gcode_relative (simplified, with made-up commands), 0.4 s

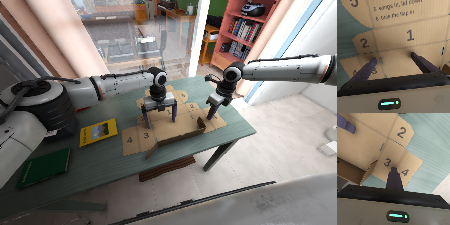R 471 -309 830, 2 7 -100, 44 -89 -5, 0. L 500 -51 815, -6 -1 -100, 9 -100 0, 128. Base. Head -12 49. Camera 143 -16 1296, 65 -14 -75, -21 -98 0

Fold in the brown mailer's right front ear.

T1 G91 G1 X20.8 Y-73.1 Z4.9 A-5.0 B-0.3 C-14.6 S0.0
T2 G91 G1 X0.0 Y0.0 Z0.0 A0.0 B0.0 C0.0 S128.0
